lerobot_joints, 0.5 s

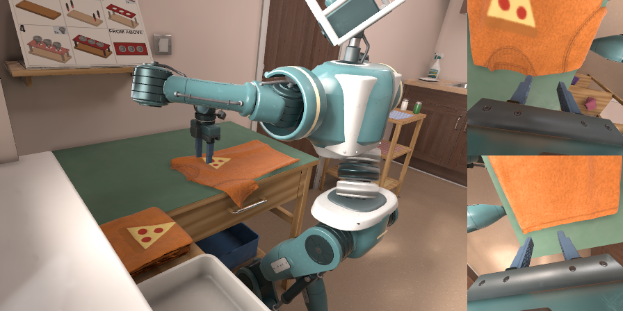R joints 107 50 -118 127 90 -72 -16, 355 -189 100, 0 0 -100, 100 0 0, 49. L joints 106 62 -116 127 88 -76 -27, 353 246 98, 0 1 -100, -100 0 0, 50. Torso joints 352. Base. Camera -426 796 516, 69 -61 -39, -64 -77 7
{"right_j1.pos": 107.5, "right_j2.pos": 50.3, "right_j3.pos": -118.0, "right_j4.pos": 126.6, "right_j5.pos": 90.4, "right_j6.pos": -72.2, "right_j7.pos": -16.5, "right_grip.pos": 45, "left_j1.pos": 105.5, "left_j2.pos": 62.2, "left_j3.pos": -116.3, "left_j4.pos": 127.3, "left_j5.pos": 88.0, "left_j6.pos": -76.4, "left_j7.pos": -26.5, "left_grip.pos": 46, "t1.pos": 351.6, "forward.pos": 0.0, "left.pos": 0.0, "turn_left.pos": 0.0}

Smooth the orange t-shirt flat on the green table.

{"right_j1.pos": 100.7, "right_j2.pos": 48.5, "right_j3.pos": -120.7, "right_j4.pos": 124.8, "right_j5.pos": 82.6, "right_j6.pos": -67.6, "right_j7.pos": -14.6, "right_grip.pos": 45, "left_j1.pos": 98.5, "left_j2.pos": 60.7, "left_j3.pos": -119.0, "left_j4.pos": 127.2, "left_j5.pos": 79.5, "left_j6.pos": -70.7, "left_j7.pos": -22.4, "left_grip.pos": 46, "t1.pos": 351.5, "forward.pos": -0.2, "left.pos": 0.0, "turn_left.pos": 0.0}
